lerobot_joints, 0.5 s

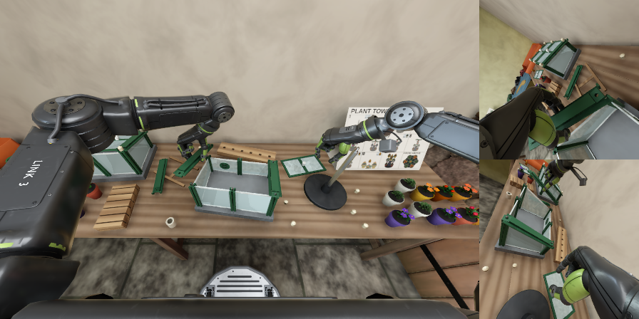R joints 99 72 -102 100 114 -54 -38, 471 -298 234, 0 1 -100, 53 84 1, 15, tips 15 25 124, 15 67 126, 6 44 74, -10 40 66, -21 39 59. L joints 95 19 -102 83 80 -115 129, 489 160 219, -26 7 -96, -30 -96 1, 37, tips 15 -19 124, 24 -71 126, 7 -72 126, -10 -43 56, -22 -42 51. Torso joints 442. Base. Head 0 49. Camera 102 -2 648, 66 0 -75, 0 -100 0
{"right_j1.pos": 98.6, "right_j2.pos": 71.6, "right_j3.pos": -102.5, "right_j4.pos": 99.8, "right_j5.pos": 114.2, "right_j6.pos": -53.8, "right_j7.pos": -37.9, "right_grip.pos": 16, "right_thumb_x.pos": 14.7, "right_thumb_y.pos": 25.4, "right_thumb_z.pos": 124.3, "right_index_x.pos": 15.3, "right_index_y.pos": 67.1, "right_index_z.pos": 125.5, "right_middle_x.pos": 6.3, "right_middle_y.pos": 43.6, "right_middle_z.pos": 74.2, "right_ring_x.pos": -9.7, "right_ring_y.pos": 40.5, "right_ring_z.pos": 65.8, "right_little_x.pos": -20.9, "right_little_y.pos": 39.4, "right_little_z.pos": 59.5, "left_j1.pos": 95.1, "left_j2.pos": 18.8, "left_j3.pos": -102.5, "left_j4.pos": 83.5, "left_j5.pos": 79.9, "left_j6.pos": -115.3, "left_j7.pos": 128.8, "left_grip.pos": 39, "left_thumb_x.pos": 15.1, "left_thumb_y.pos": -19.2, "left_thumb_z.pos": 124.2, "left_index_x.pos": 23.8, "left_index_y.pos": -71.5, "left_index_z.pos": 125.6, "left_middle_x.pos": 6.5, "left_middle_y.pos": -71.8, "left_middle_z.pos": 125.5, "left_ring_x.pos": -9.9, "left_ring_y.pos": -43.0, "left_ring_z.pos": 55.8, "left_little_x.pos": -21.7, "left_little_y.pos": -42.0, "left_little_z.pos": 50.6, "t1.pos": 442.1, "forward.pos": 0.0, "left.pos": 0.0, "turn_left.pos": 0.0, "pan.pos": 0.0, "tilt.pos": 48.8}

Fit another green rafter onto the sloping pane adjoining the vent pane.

{"right_j1.pos": 98.4, "right_j2.pos": 71.6, "right_j3.pos": -102.6, "right_j4.pos": 100.0, "right_j5.pos": 114.1, "right_j6.pos": -53.6, "right_j7.pos": -37.9, "right_grip.pos": 15, "right_thumb_x.pos": 14.6, "right_thumb_y.pos": 26.1, "right_thumb_z.pos": 125.0, "right_index_x.pos": 15.0, "right_index_y.pos": 67.5, "right_index_z.pos": 125.6, "right_middle_x.pos": 6.2, "right_middle_y.pos": 43.3, "right_middle_z.pos": 74.0, "right_ring_x.pos": -9.7, "right_ring_y.pos": 40.5, "right_ring_z.pos": 65.9, "right_little_x.pos": -20.6, "right_little_y.pos": 39.4, "right_little_z.pos": 59.6, "left_j1.pos": 95.6, "left_j2.pos": 12.5, "left_j3.pos": -109.6, "left_j4.pos": 75.8, "left_j5.pos": 87.6, "left_j6.pos": -113.4, "left_j7.pos": 135.8, "left_grip.pos": 23, "left_thumb_x.pos": 15.9, "left_thumb_y.pos": -31.1, "left_thumb_z.pos": 122.3, "left_index_x.pos": 23.5, "left_index_y.pos": -64.7, "left_index_z.pos": 124.4, "left_middle_x.pos": 6.3, "left_middle_y.pos": -66.1, "left_middle_z.pos": 124.0, "left_ring_x.pos": -10.0, "left_ring_y.pos": -43.3, "left_ring_z.pos": 55.7, "left_little_x.pos": -21.0, "left_little_y.pos": -41.2, "left_little_z.pos": 51.2, "t1.pos": 443.7, "forward.pos": -0.1, "left.pos": 0.0, "turn_left.pos": 0.0, "pan.pos": 0.0, "tilt.pos": 48.8}
